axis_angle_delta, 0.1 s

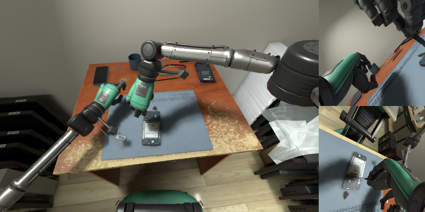R 439 60 844, 22 13 -97, -93 32 -17, 0, tips 15 36 125, 21 47 122, 4 52 123, -9 33 67, -19 34 62. L 555 162 822, 74 -24 -63, -53 37 -76, 11, tips 17 -29 106, 18 -65 108, 7 -44 74, -10 -40 66, -21 -39 60. Base. Head 0 44. Camera 148 0 1258, 60 0 -80, 0 -100 0

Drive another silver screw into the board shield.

right position: 0.0 0.0 0.1; thumb: 0.0 0.5 -0.1; index: 0.0 -0.1 -0.1; middle: 0.0 -0.2 -0.1; ring: 0.0 -0.1 0.1; little: 0.1 0.0 0.0
left gripper: 1.1; thumb: 0.0 0.1 0.0; index: 0.0 0.0 0.0; middle: 0.0 0.0 0.0; ring: 0.0 0.0 0.0; little: 0.0 0.0 0.0
base: 0.0 0.0 0.0
head: 0.1 0.0
